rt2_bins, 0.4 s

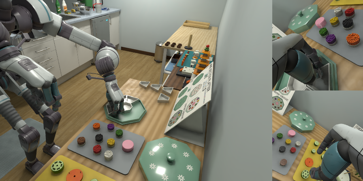R 636 -274 284, 0 0 -100, 100 0 0, 28, tips 21 25 153, 22 91 155, 9 54 93. L 708 48 36, -3 1 -100, -90 43 3, 0, tips 21 -47 152, 33 -65 155, 8 -65 154. Base. Camera 1071 -577 647, -31 78 -55, 92 39 5

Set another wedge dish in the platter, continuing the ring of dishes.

0 128 128 128 128 128 128 196 128 128 128 128 128 128 128 128 128 128 128 127 128 128 128 255 126 145 134 130 119 131 128 121 131 128 128 128
